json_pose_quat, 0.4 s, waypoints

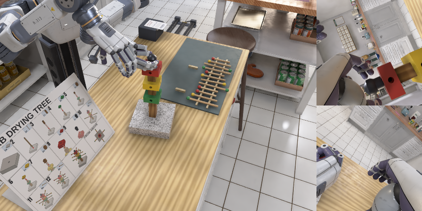R 680 -207 381, -1 0 -100, 95 32 -1, 80, tips 15 -1 124, 21 95 125, 4 94 125, -12 95 122, -28 94 107. L 672 -56 322, 45 82 -34, -88 48 1, 49, tips 15 -15 124, 24 -78 125, 6 -78 125, -10 -41 59, -21 -40 54. Base. Camera 1229 -622 882, -48 52 -70, 73 68 1
{"right": {"position": [0.680, -0.207, 0.381], "rotation": [0.004, -0.585, -0.811, 0.003], "gripper": 0.080, "thumb": [0.015, -0.001, 0.124], "index": [0.021, 0.095, 0.125], "middle": [0.004, 0.094, 0.125], "ring": [-0.012, 0.095, 0.122], "little": [-0.028, 0.094, 0.107]}, "left": {"position": [0.672, -0.056, 0.322], "rotation": [0.491, -0.415, 0.707, 0.295], "gripper": 0.049, "thumb": [0.015, -0.015, 0.124], "index": [0.024, -0.078, 0.125], "middle": [0.006, -0.078, 0.125], "ring": [-0.010, -0.041, 0.059], "little": [-0.021, -0.040, 0.054]}, "base": [0.000, 0.000, 0.000]}

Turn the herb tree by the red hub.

{"right": {"gripper": 0.081, "thumb": [0.016, -0.001, 0.124], "ring": [-0.012, 0.094, 0.122], "little": [-0.028, 0.095, 0.107]}, "left": {"gripper": 0.048, "thumb": [0.014, -0.015, 0.124], "index": [0.023, -0.078, 0.125], "middle": [0.006, -0.079, 0.126], "ring": [-0.010, -0.040, 0.065], "little": [-0.021, -0.040, 0.057]}}
